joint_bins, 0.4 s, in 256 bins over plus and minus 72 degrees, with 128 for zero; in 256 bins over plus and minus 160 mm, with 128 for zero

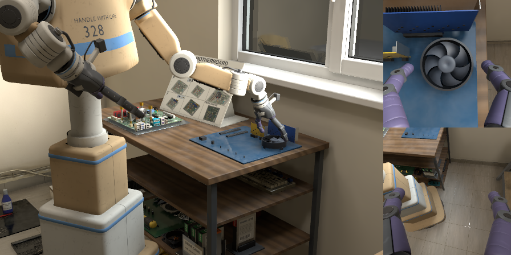R joints 24 90 -24 118 -51 34 153, 325 -312 369, 19 74 -65, 93 -35 -12, 126, tips 0 -74 146, 0 74 147. L joints 30 6 18 49 36 -52 97, 463 532 58, 23 41 -88, 87 -49 0, 106, tips 0 62 146, 0 -61 147. Torso joints 627. Base. Camera 921 -1224 651, -39 87 -30, 91 41 -1

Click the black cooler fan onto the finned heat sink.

128 128 128 128 128 128 128 255 128 128 128 128 128 128 131 129 131 115 121 137 133 214 128 128 128 128 128 128 128 128 128 128
